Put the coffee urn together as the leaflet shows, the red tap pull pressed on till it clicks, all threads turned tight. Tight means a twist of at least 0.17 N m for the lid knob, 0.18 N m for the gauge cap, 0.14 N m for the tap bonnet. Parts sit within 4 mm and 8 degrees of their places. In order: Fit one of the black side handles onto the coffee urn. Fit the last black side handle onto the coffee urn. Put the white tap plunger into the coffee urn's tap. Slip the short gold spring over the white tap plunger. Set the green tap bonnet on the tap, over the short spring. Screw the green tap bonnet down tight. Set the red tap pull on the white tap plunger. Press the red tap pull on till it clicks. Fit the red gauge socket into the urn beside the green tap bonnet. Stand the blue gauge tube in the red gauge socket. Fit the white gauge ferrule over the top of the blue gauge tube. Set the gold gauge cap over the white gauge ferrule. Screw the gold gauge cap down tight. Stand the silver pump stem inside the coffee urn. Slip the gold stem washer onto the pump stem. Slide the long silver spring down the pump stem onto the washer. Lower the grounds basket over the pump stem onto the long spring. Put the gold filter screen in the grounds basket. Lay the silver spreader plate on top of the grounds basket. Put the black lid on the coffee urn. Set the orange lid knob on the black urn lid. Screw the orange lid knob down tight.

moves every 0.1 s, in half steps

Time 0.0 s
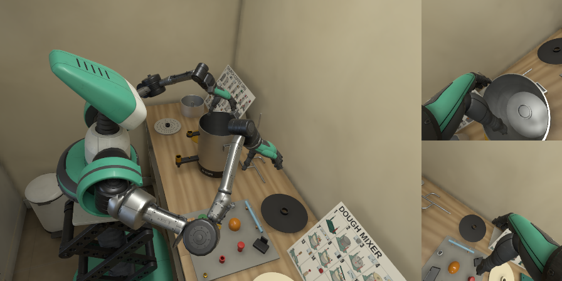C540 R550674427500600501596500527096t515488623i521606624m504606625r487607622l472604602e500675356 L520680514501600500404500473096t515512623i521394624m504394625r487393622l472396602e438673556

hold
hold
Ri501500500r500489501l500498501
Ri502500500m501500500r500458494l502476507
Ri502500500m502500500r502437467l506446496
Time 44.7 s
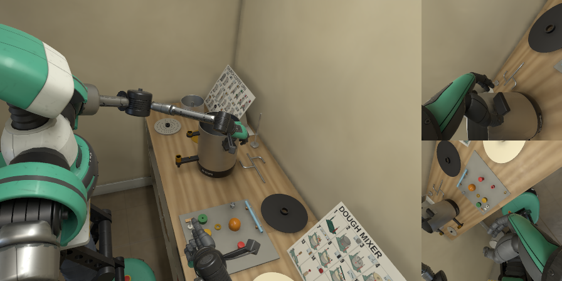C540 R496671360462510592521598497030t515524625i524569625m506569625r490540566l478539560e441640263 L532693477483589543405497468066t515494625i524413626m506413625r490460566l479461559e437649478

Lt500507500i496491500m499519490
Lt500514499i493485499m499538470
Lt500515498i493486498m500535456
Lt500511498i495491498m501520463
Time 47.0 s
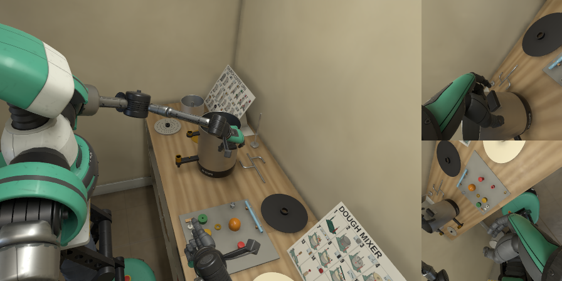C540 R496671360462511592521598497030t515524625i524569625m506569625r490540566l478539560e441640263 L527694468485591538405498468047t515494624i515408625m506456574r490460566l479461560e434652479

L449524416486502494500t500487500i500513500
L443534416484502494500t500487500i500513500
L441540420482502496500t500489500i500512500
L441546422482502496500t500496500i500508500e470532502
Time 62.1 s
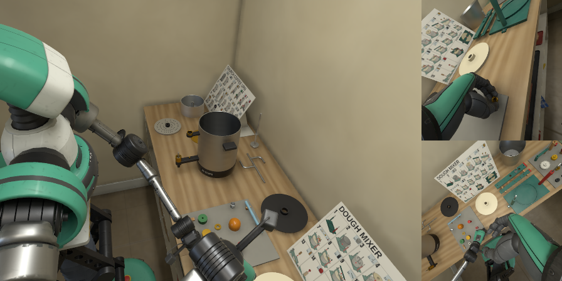C540 R512643328482561577562568461030t515524625i524569625m506569625r490540566l478539560e439634261 L506754366500600500413500549008t516465625i524440625m506443626r490460565l478461559e434674439

Li499502499
Li499503499r500500497l501500497
L500488500r500500497
L500468500l500500498
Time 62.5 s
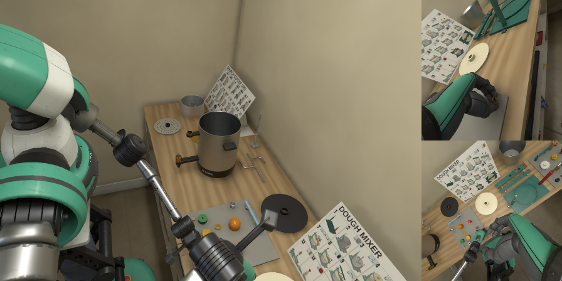C540 R513643328482561577562568461030t515524625i524569625m506569625r490540566l478539560e439634261 L506753365500600500413500549008t516465625i524440625m506443626r490460562l479461556e434674439

L496446510498492500500t500493498r500499497l500499498
L486430530500482500500l500499498e494496558
L472434558500470500500m500505498r500499498
L461448584500458500500r500499498l500499498
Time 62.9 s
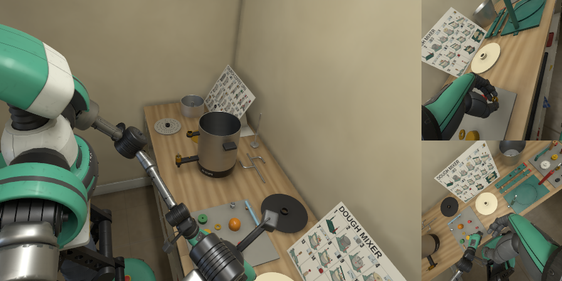C540 R513643328482561577562568461030t515524625i524569625m506569625r490540566l478539560e439635261 L503741371500600500408501539008t516465625i524440625m506443626r490459559l479460553e433674450

L451466602500448500500
L447472612500446500500
L447478614500448500500e438506574
L447480614500452500500e440498570
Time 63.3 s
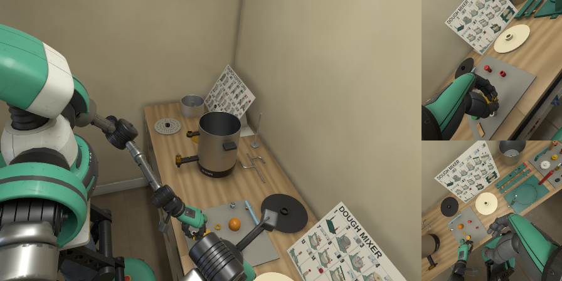C540 R512643328482561577562568461030t515524625i524569625m506569625r490540566l478539560e439635261 L494735392501600499400501505008t516465625i524440625m506443626r490459558l478459552e420677465

L447482614502454500500e438494566
L445484616502456502500e434490564
L445484616500458502500e434484562
L447482616500458500500e434478560
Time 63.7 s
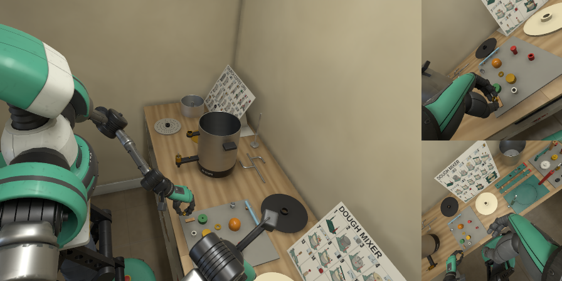C540 R513643328482561577562568461030t515524625i524569625m506569625r490540566l478539560e439635261 L482731418501600499404501472008t516465625i524440625m506443626r490459558l478459552e407675478

L447482616500458500500e436472558
L449482616502458502500e438466554
L451482618500458502500e440458552
L453482618500458502500e442452548
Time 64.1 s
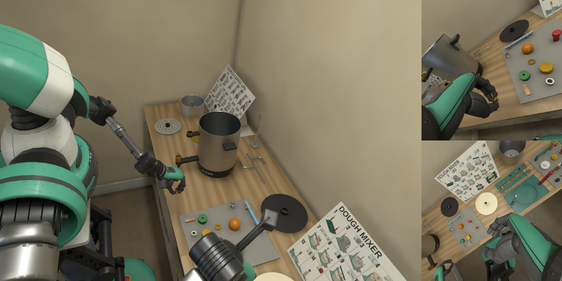C540 R512642328482561577562568461030t515524625i524569625m506569625r490540566l478539560e439634261 L474727438502600499414501449008t516465625i524440625m506443626r490459558l478459552e395668490

L455480618500458500500e446448546
L459476618502458500500
L467474620502456502500
L477470620500452502500
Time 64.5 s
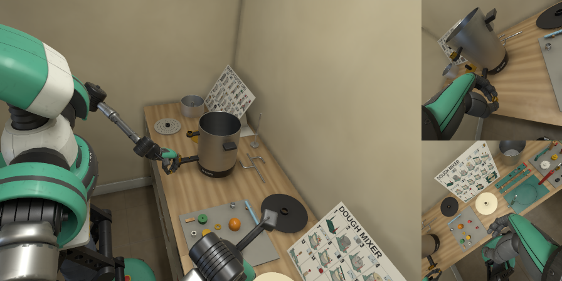C540 R512643328482561577562568461030t515524625i524569625m506569625r490540566l478539560e439635261 L466723462502600499433501426008t516465625i524440625m506443626r490459558l478459552e384657498

L491466618500450502500
L509462618500448502500
L527466610502450502500
L537478600502452502500e532504498
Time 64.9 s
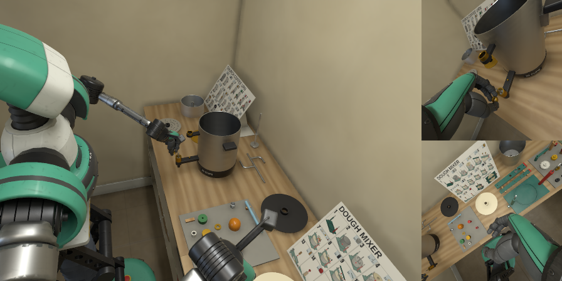C540 R512643328482561577562568461030t515524625i524569625m506569625r490540566l478539560e439635261 L468716488501600499467500406008t516465625i524440625m506443626r490459558l478459552e383651502

L534502572502462500500
L520526540500478500500
L506536512
hold
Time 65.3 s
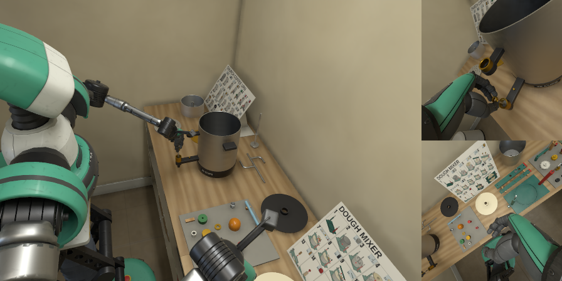C540 R513643328482561577562568461030t515524625i524569625m506569625r490540566l478539560e439634261 L472720495500600499480499402008t516465625i524440625m506443626r490459558l478459552e387654500

L498506498
hold
hold
L500504500
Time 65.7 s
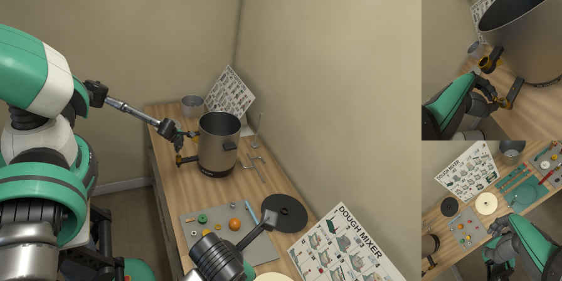C540 R512643328482561577562568461030t515524625i524569625m506569625r490540566l478539560e439634261 L472720495501600499480500402008t516465625i524440625m506443626r490459558l478459552e387654500

L498506498
L498508498
L498508498
L500510500
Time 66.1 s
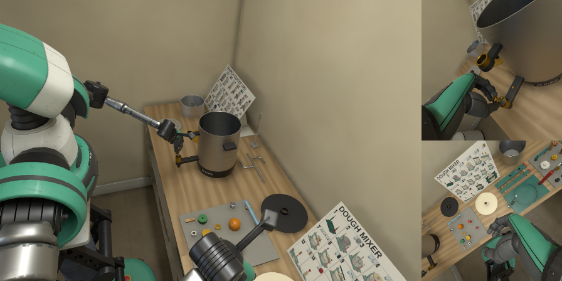C540 R512643328482561577562568461030t515524625i524569625m506569625r490540566l478539560e439634261 L471722495500600499480500402008t516465625i524440625m506443626r490459558l478459552e387655499

L500512500
L500522500
L500532500
L500534500
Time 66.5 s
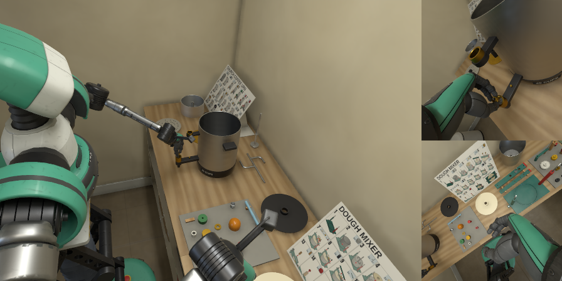C540 R512643328482561577562568461030t515524625i524569625m506569625r490540566l478539560e439634261 L472727495500600499480499402008t516465625i524440625m506443626r490459558l478459552e388657498

L500526500
L500514502
hold
Lm500503499r500499500
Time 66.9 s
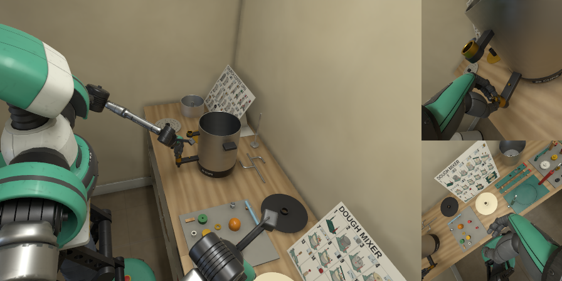C540 R512643328482561577562568461030t515524625i524569625m506569625r490540566l478539560e439634261 L472730495501600500480500402008t516465625i524440625m506444625r490459558l478459552e388658498

hold
hold
L500502500t500496499i500502500m500502500
L500504500t500501500i500501500m500501500r500501500
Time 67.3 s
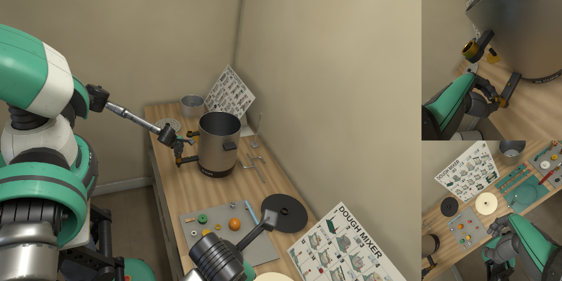C540 R512643328482561577562568461030t515524625i524569625m506569625r490540566l478539560e439634261 L472730495501600500480500402008t516465625i524440625m506444626r490458558l478459552e388658498

Li500499500m500499500
Lt500501500i500498500m500498500
L500502500t500501500i500497500m500496500
L500498500t500502499i500496500m500496500
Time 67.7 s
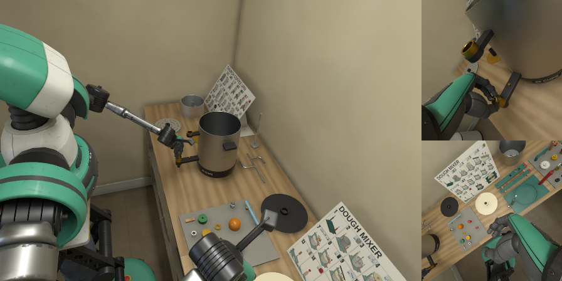C540 R512643328482561577562568461030t515524625i524569625m506569625r490540566l478539560e439634261 L472730495501600500480500402012t516468625i524439625m506442625r490459558l478459552e388658498

L498480500t500508499i500489500m500487500r500500502l500501502
L496458498t499513500i500484500m500484500l500501504
L486440486500506500500t499516500i500483500m500483500r500501506l500501503
L476436466500514498500t500517500i500483500m500484500l501502503
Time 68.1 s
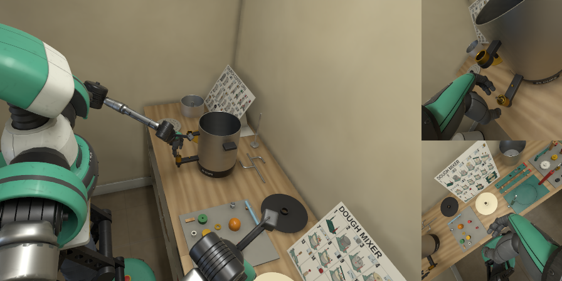C540 R513643328482561577562568461030t515524625i524569625m506569625r490540566l478539560e439634261 L470721493501600500477500403046t515482625i524420625m506423625r491460562l478460555e386655499

L472458434500522496500t500512500i500490500r500500504l501501503e478472514
L481488404500530496500i500497500r500500502e492498502
L507512390500532498500r500500502l500500502e520534482
L535522388500530500500e544560466
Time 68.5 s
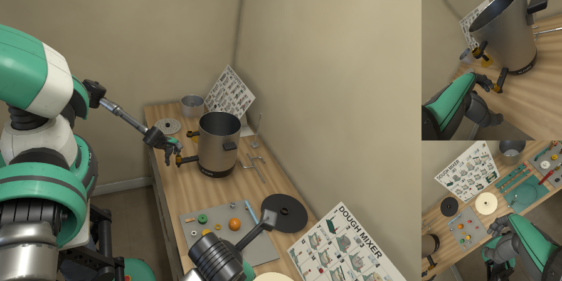C540 R512643328482561577562568461030t515524625i524569625m506569625r490540566l478539560e439635261 L468719475503600500459501409062t515492625i524414625m506415625r491460565l479461558e385654500

L557524394500526500500l500500501e562566456
L563528396500524502500e568562448
L567528400500524502500e572554444
L569528402500524500500
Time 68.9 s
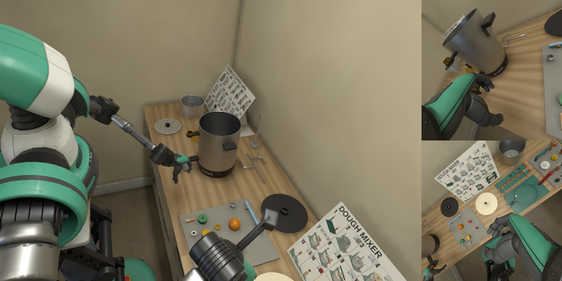C540 R513642328482561577562568461030t515524625i524569625m506569625r490540566l478539560e439634261 L479724456502600499446501416062t515492625i524414625m506415625r491460566l479461559e398667490

L571530404500524500500
L571532406500524500500
L573534408500526502500e568522436
L571540412500528502500e566514438
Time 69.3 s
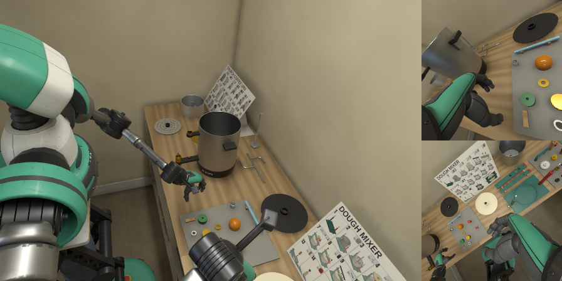C540 R512643328482561577562568461030t515524625i524569625m506569625r490540566l478539560e439634261 L493730437501600500432500427062t515492625i524414625m506415625r491460566l479461559e412674477

L563548422500526500500
L548558438500522500500
L528558466500514500500
L510552488
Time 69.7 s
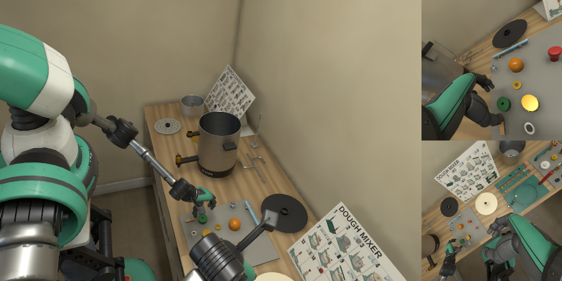C540 R513643328482561577562568461030t515524625i524569625m506569625r490540566l478539560e439634261 L503742424499600501421500438062t515492625i524414625m506415625r491460566l479461559e421676466

L500534502
L498514502
hold
hold
hold
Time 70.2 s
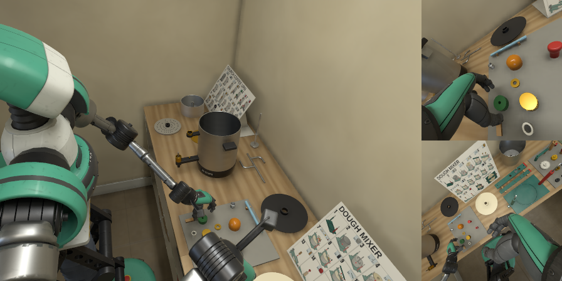C540 R512643328482561577562568461030t515524625i524569625m506569625r490540566l478539560e439634261 L503745424500600500421500438062t515492625i524414625m506415625r491460566l479461559e420677464

L498514500t500495500i500506500m500505500
L496528500
L496540500500500498500i500505500m500505500
L500542500t500496500i500505500m500505500
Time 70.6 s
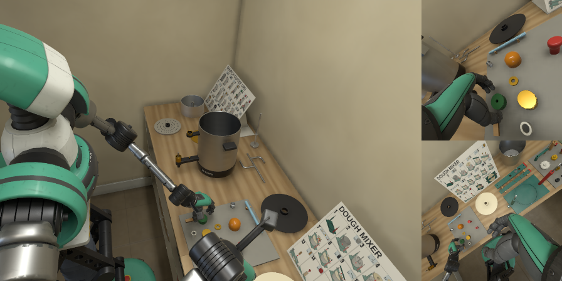C540 R512643328482561577562568461030t515524625i524569625m506569625r490540566l478539560e439635261 L503749424500600500421500438053t515488625i524420625m506419625r491460566l479461559e420678463

L500530500t500496500i500505500m500505500
L500512500t500496500i500505500m500505500
Lt500496500i500505500m500505500
Lt500496500i500504500m500505500
